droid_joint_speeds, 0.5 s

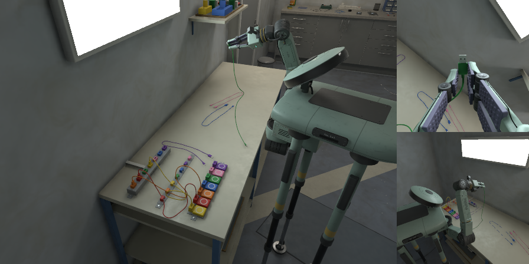R joints 78 114 -15 98 -78 94 -16, 575 -78 1399, 89 23 -39, 45 -60 67, 15. Torso joints 585. Base. Camera -147 1064 1810, 52 -63 -57, -77 -64 -1

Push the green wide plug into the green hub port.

[-0.22, 0.09, 0.17, -0.05, -0.36, -0.18, 1.07, 0.89, 0.000, 0.000, 0.000, 0.000]
